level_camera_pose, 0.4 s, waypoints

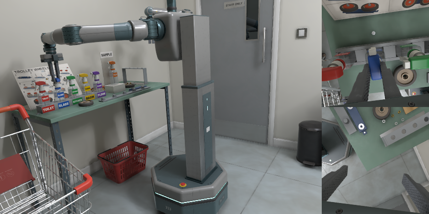R -83 5 2229, 0 100 0, -27 0 96, 125. L -702 191 1570, 0 100 0, 60 0 80, 23. Base. Camera 1222, -2 26 96, 100 8 0
R479501807500600500473500596125 L325548642500600500560500580023 B500500500

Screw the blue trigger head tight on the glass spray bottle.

L325548642500600500562500578000 B500499500
